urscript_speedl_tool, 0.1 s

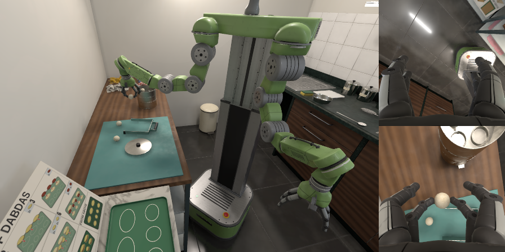R -402 532 1231, -1 94 34, 100 1 1, 86, tips 18 -51 146, 18 51 147, -18 24 148, -18 -24 147. L 439 625 398, 0 100 0, -79 0 61, 126, tips 18 74 147, 18 -74 147, -18 -74 147, -18 74 147. Base. Camera 708, 2 54 84, 100 -3 0

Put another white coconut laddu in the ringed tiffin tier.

speedl(in_tool([0.266, 0.098, 0.020, -0.26, -0.07, 0.69]), a=5) # right
rq_move(80) # right
set_thumb([0.000, 0.000, 0.000]) # right
set_index([0.000, 0.000, 0.000]) # right
set_middle([0.000, 0.000, 0.000]) # right
set_ring([0.000, 0.000, 0.000]) # right
speedl(in_tool([0.003, 0.003, 0.000, 0.00, 0.00, 0.00]), a=5) # left
rq_move(0) # left
set_thumb([0.000, 0.000, 0.000]) # left
set_index([0.000, 0.000, 0.000]) # left
set_middle([0.000, 0.000, 0.000]) # left
set_ring([0.000, 0.000, 0.000]) # left
set_base([0.000, 0.000, 0.00])
